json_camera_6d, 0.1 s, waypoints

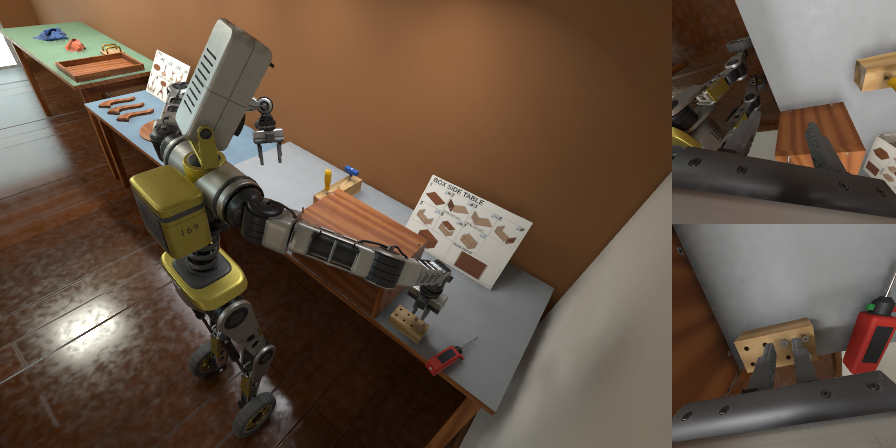R 277 296 1151, -9 74 67, 76 49 -43, 23. L -257 -250 1370, 4 92 39, 93 -17 32, 60. Base. Camera 1780, 9 -74 -66
{"right": {"position": [0.277, 0.296, 1.151], "rotation": [0.644, -0.469, 0.605, 0.759, 0.486, -0.432], "gripper": 0.023}, "left": {"position": [-0.257, -0.250, 1.370], "rotation": [-0.367, -0.349, 0.863, 0.930, -0.175, 0.325], "gripper": 0.060}, "base": [0.000, 0.000, 0.000]}

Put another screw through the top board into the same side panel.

{"right": {"position": [0.276, 0.304, 1.157], "rotation": [0.651, -0.458, 0.605, 0.752, 0.495, -0.435], "gripper": 0.023}, "left": {"position": [-0.257, -0.250, 1.371], "rotation": [-0.369, -0.352, 0.860, 0.929, -0.170, 0.329], "gripper": 0.060}, "base": [0.000, 0.000, 0.000]}
